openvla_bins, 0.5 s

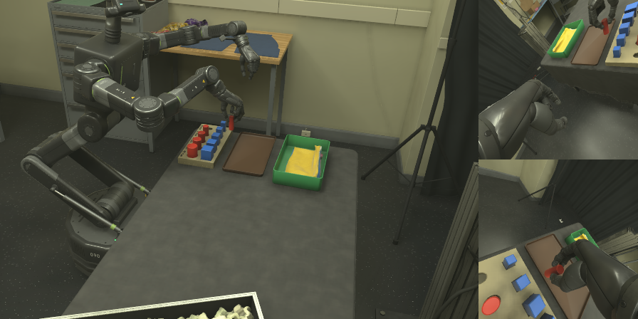R -31 -164 1849, -3 86 51, 97 -10 23, 13, tips 15 31 124, 23 58 125, 6 60 125, -10 43 56, -22 41 51. L 38 -392 2130, -4 86 51, -64 -41 65, 16, tips 15 -25 124, 16 -68 126, 6 -44 74, -10 -40 66, -21 -39 60. Base. Camera 932, 4 -86 -51

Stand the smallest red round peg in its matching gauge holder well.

83 101 170 128 128 128 1 129 129 128 128 128 128 128 127 128 128 128 128 128 128 128 128 128 128 128 128 128 43 128 128 128 128 128 128 128 128 128 128 128 128 128 128 128 128 128 128
